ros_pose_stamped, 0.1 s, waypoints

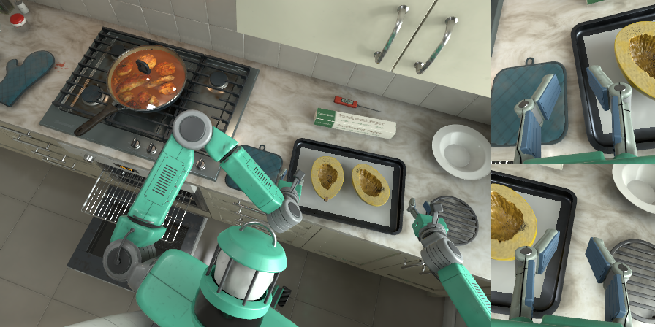R 625 -343 1065, 78 27 -57, 32 -95 -1, 32. L 499 53 1065, 78 24 -58, 30 -95 0, 32. Base. Camera 97 -21 2067, 33 20 -92, 53 -85 0
right_pose: {position: {x: 0.6253, y: -0.3431, z: 1.0650}, orientation: {x: -0.873, y: -0.143, z: -0.459, w: 0.080}}
right_gripper: {position: 0.0324}
left_pose: {position: {x: 0.4992, y: 0.0526, z: 1.0648}, orientation: {x: -0.879, y: -0.134, z: -0.451, w: 0.069}}
left_gripper: {position: 0.0323}
base: {forward: 0.0000, left: 0.0000, turn_left: 0.000}

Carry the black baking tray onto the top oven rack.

right_pose: {position: {x: 0.6255, y: -0.3436, z: 1.0648}, orientation: {x: -0.875, y: -0.140, z: -0.457, w: 0.077}}
left_pose: {position: {x: 0.4985, y: 0.0501, z: 1.0642}, orientation: {x: -0.879, y: -0.133, z: -0.452, w: 0.067}}
